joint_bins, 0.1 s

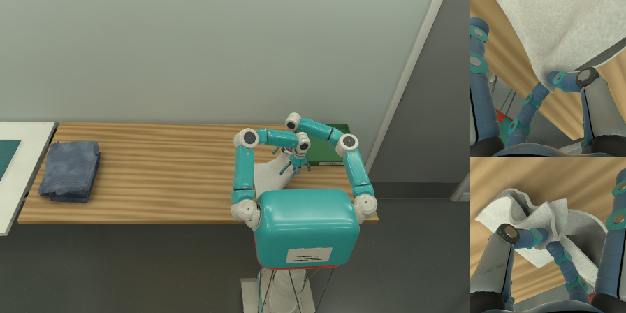R joints 109 24 -78 64 -73 94 56, 511 -12 177, 0 -1 -100, -99 -11 0, 1, tips 0 -8 120, 83 0 119, 0 6 118, -79 0 121. L joints 127 29 -92 96 -56 75 92, 364 -27 177, 0 0 -100, 99 12 0, 1, tips 0 8 120, 76 0 122, 0 -6 118, -76 0 122. Torso joints 355. Base. Camera -962 441 1643, 70 -8 -71, -7 -100 4

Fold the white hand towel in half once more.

127 132 128 138 128 126 134 0 128 128 128 128 128 128 128 128 128 128 128 128 129 127 129 131 128 126 132 0 128 128 128 128 128 128 128 128 128 128 128 128 128 128 128 128
